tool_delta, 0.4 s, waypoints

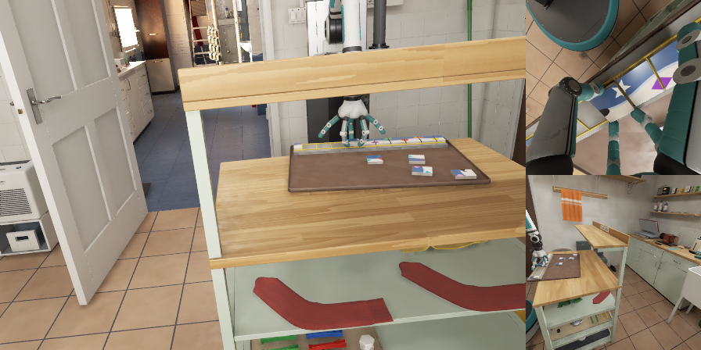R 284 459 1376, 0 100 0, -9 0 -100, 58, tips 0 -37 146, 111 -36 129, 22 31 146, -21 31 146, -111 -36 130. Base. Camera 496, -3 38 92, 100 9 0

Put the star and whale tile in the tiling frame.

R500500504500500499485t500511496i500501500m495491497r505491497l500500500 B500500500
